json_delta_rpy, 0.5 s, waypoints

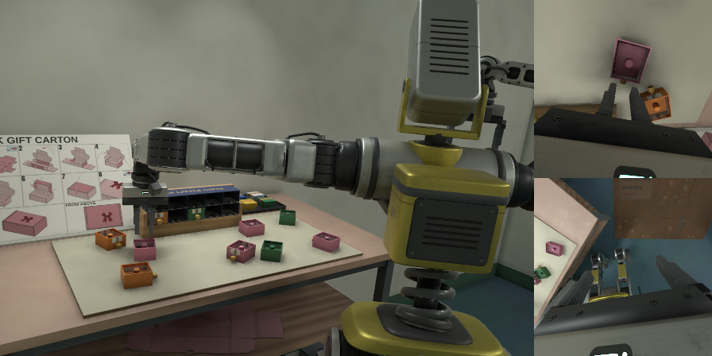R 352 -197 342, 0 0 -100, 0 -100 0, 110. L 225 645 65, 0 0 -100, -38 93 0, 25. Base. Camera -832 280 490, 97 5 -23, 7 -99 9

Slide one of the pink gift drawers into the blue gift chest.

{"right": {"position": {"x": 0.9, "y": 0.9, "z": -0.1}}, "left": {"position": {"x": 0.6, "y": 0.3, "z": -36.8}}}
